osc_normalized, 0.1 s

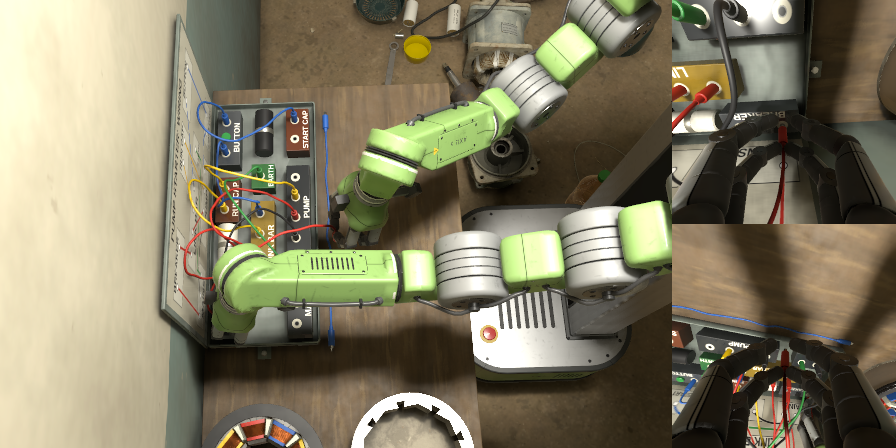R 506 70 137, 25 7 -97, -26 96 0, 12, tips 18 -14 147, 18 14 147, -18 9 146, -18 -8 146. L 711 205 85, 26 1 -97, 7 100 3, 12, tips 18 14 147, 18 -14 147, -18 -9 147, -18 8 147. Base. Camera 513 462 1274, 1 -33 -94, -100 2 -2

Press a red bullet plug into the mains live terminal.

[0.000, 0.000, 0.000, 0.000, 0.000, 0.000, 0.81, 0.000, 0.000, 0.000, 0.000, 0.000, 0.000, 0.000, 0.000, 0.000, 0.000, 0.000, 0.000, -0.007, 0.000, -0.014, 0.006, -0.001, 0.001, 0.80, 0.000, 0.000, 0.000, 0.000, 0.000, 0.000, 0.000, 0.000, 0.000, 0.000, 0.000, 0.000, 0.000, 0.000, 0.000]
